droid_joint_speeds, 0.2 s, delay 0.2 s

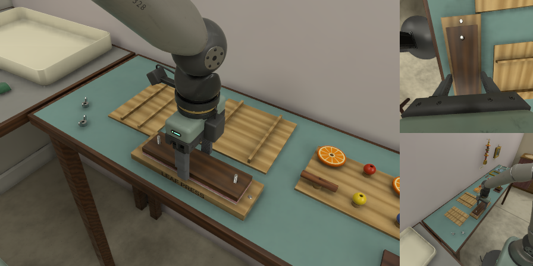R joints 14 16 -6 118 2 45 -112, 443 -140 40, 0 0 -100, 100 1 0, 67. Torso joints 387. Camera 113 -354 455, 63 40 -66, 55 -83 3

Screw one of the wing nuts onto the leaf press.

[-0.06, -0.19, -0.01, -0.07, -0.03, 0.25, 0.17, 0.39, 0.000]
